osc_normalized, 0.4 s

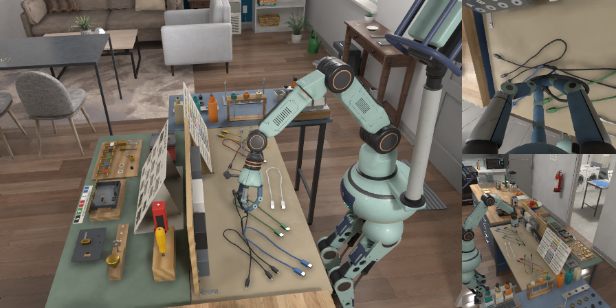R 545 189 995, 20 36 -91, -46 -78 -42, 3, tips 0 -3 143, 12 4 145, -12 6 146. Base. Camera 706 1237 1965, -9 -82 -57, -99 12 -2

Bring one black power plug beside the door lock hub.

[-0.001, -0.001, 0.002, -0.371, -0.233, 0.736, 1.00, 0.000, 0.000, 0.000, 0.000, 0.000, 0.000, 0.000, 0.000, 0.000, 0.000, 0.000, 0.000]
